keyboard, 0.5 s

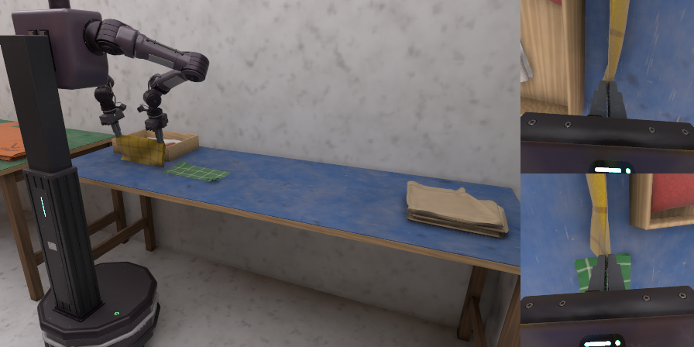R -475 437 1636, 2 98 22, 39 -21 90, 2. L -712 436 1740, 14 98 16, -39 21 -90, 2. Base. Camera 576, 0 35 94, 100 0 0

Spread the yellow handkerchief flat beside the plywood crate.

R> a11 f22 s24 i6 l2 z3 L> a11 f23 s24 i6 l3 z3
